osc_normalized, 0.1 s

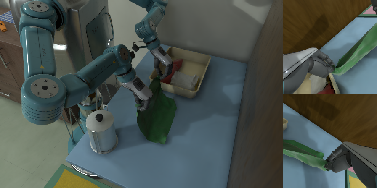R 370 -228 973, -10 11 -99, 93 -35 -13, 0, tips 14 40 124, 21 46 124, 2 48 125. L 403 -8 949, -8 -6 -100, -98 17 7, 0, tips 17 -49 121, 24 -55 124, 4 -52 123. Base. Camera 519 -775 1582, -19 69 -70, 97 26 0

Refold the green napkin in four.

[0.004, -0.002, -0.040, -0.005, -0.005, 0.000, 1.00, 0.000, 0.000, 0.000, 0.000, 0.000, 0.000, 0.000, 0.000, 0.000, -0.009, 0.000, -0.028, 0.000, 0.000, 0.000, 1.00, 0.000, 0.000, 0.000, 0.000, 0.000, 0.000, 0.000, 0.000, 0.000, 0.000, 0.000, 0.000]
